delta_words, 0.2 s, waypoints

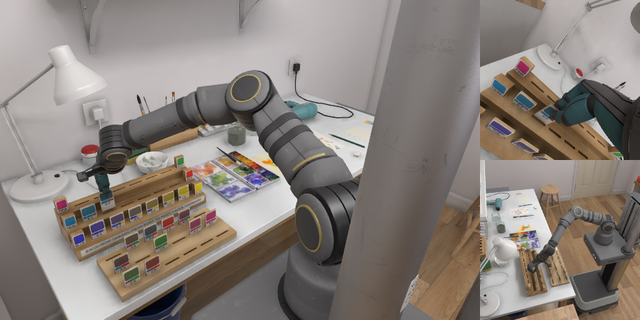R -333 518 736, -3 100 2, -60 -4 80, 0, tips 13 32 104, 17 43 106, 4 45 105. Base. Camera 634, 1 49 87, 100 -2 0

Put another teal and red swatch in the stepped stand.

R right 1 down 7 near 1 cw 1t502511496i499492497m499497499 B500500500
